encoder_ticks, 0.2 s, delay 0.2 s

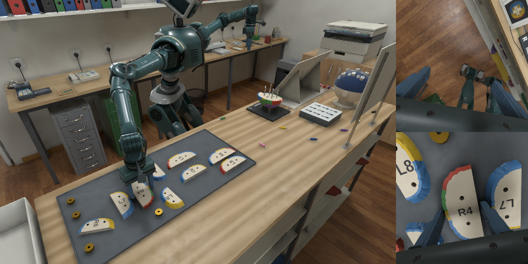R joints 79 102 -111 56 -70 67 -18, 157 -765 23, -1 0 -100, -55 -83 0, 66. L joints 123 72 -99 114 -71 106 -125, 368 331 284, 0 0 -100, 19 -98 0, 110. Torso joints 368. Base. Camera 531 -1229 642, -26 79 -56, 95 31 -2
2949,3212,790,2681,1255,2805,1846,66,3442,2865,926,3347,1235,3254,627,110,368,0,0,2048

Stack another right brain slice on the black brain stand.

2949,3213,791,2681,1255,2805,1842,22,3442,2865,926,3347,1235,3254,627,110,368,0,0,2048
